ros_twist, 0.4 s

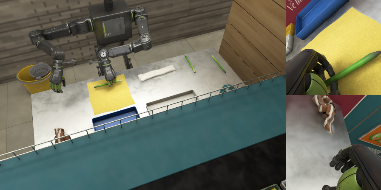R 434 -459 966, 1 -1 -100, 87 -49 1, 42, tips 15 18 125, 21 75 126, 4 75 125, -13 76 122, -27 78 109. L 429 -149 877, 0 0 -100, -100 -1 0, 3, tips 18 -33 106, 19 -58 108, 7 -45 65, -10 -42 57, -21 -41 52. Base. Camera 1621 -279 2164, -61 19 -77, 33 94 -2

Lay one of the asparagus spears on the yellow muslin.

right_twist: {linear: {x: 0.000, y: 0.000, z: 0.000}, angular: {x: 0.00, y: 0.00, z: 0.00}}
right_gripper: {position: 0.042}
right_thumb: {thumb_x: 0.000, thumb_y: 0.000, thumb_z: 0.000}
right_index: {index_x: 0.000, index_y: 0.000, index_z: 0.000}
right_middle: {middle_x: 0.000, middle_y: 0.000, middle_z: 0.000}
right_ring: {ring_x: 0.000, ring_y: 0.000, ring_z: 0.000}
right_little: {little_x: 0.000, little_y: 0.000, little_z: 0.000}
left_twist: {linear: {x: -0.003, y: -0.004, z: -0.017}, angular: {x: 0.00, y: 0.00, z: 0.00}}
left_gripper: {position: 0.000}
left_thumb: {thumb_x: 0.000, thumb_y: 0.000, thumb_z: 0.000}
left_index: {index_x: 0.000, index_y: 0.000, index_z: 0.000}
left_middle: {middle_x: 0.000, middle_y: 0.000, middle_z: 0.000}
left_ring: {ring_x: 0.000, ring_y: 0.000, ring_z: 0.000}
left_little: {little_x: 0.000, little_y: 0.000, little_z: 0.000}
cmd_vel: {linear: {x: 0.000, y: 0.000}, angular: {z: 0.000}}
